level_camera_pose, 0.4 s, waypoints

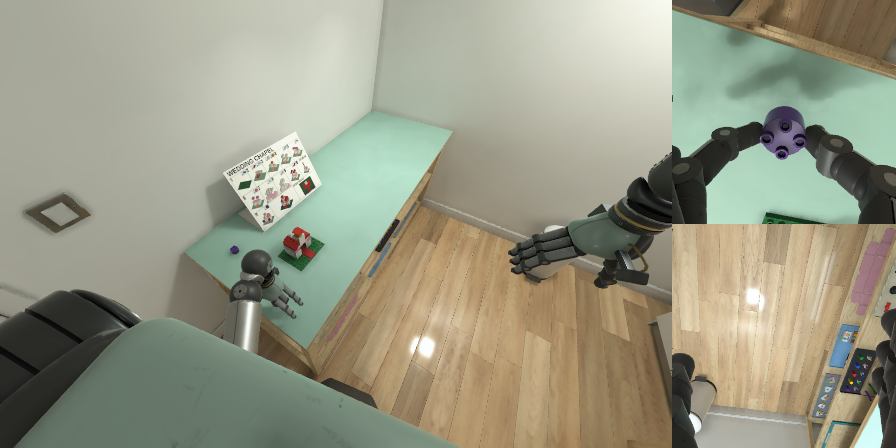R 447 401 225, 0 100 0, -94 0 34, 126, tips 0 -75 145, 23 74 147, 0 74 147, -23 74 147. L -207 743 304, 0 100 0, -93 0 37, 25, tips 0 22 144, 23 -81 143, 0 -21 146, -23 -84 143. Base. Head 20 49. Camera 800, 0 75 66, 100 0 0
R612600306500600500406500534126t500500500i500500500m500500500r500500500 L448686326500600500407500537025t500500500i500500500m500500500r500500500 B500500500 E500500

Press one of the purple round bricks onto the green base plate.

L449685327500600499407500536010t500477490i500504502m500536482r500506502
